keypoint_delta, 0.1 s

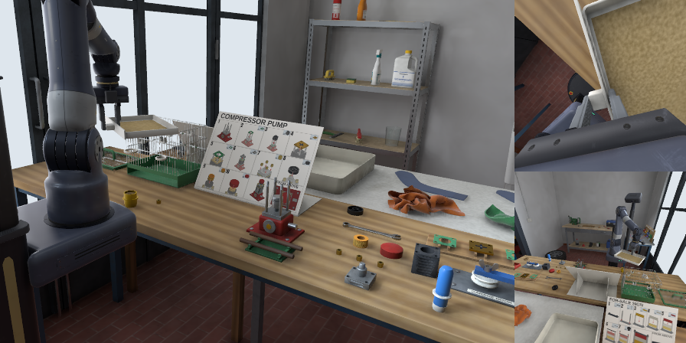R -447 289 1314, 0 100 1, 86 -1 52, 32. Base. Camera 1362, 1 30 95, 100 -4 0

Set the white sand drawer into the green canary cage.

R475522496529500513469501486 B500500500
